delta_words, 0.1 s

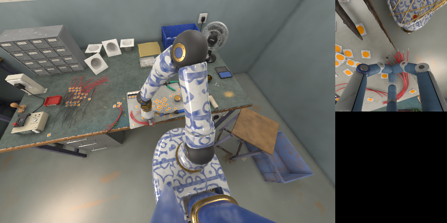R -119 705 333, -1 100 0, -73 0 -69, 0, tips 0 -5 134, 8 5 132, -5 6 134. Base. Camera 1480, 0 87 49, 100 0 0

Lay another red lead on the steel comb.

R up 7 away 3t500506496i497498498m506494495 B500500500
